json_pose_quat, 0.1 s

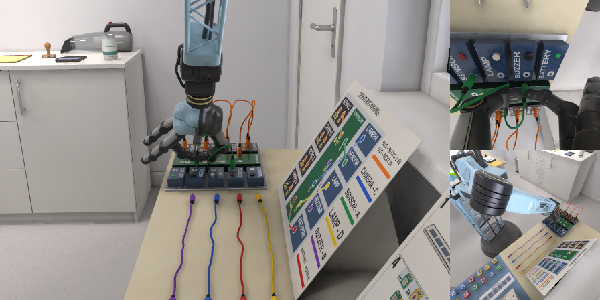R 630 224 48, 4 40 -92, -94 34 11, 3, tips 0 -15 158, 30 121 160, 0 11 162, -30 126 155. Base. Camera 339 -862 463, 30 89 -33, 95 -33 -2
{"arm": {"position": [0.630, 0.224, 0.048], "rotation": [0.130, -0.554, 0.807, 0.157], "gripper": 0.003, "thumb": [0.000, -0.015, 0.158], "index": [0.030, 0.121, 0.160], "middle": [0.000, 0.011, 0.162], "ring": [-0.030, 0.126, 0.155]}, "base": [0.000, 0.000, 0.000]}

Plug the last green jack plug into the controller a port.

{"arm": {"position": [0.626, 0.213, 0.050], "rotation": [0.075, -0.567, 0.815, 0.095], "gripper": 0.000, "thumb": [0.000, 0.003, 0.145], "index": [0.030, 0.125, 0.156], "middle": [0.000, -0.019, 0.138], "ring": [-0.030, 0.126, 0.156]}, "base": [0.000, 0.000, -0.001]}
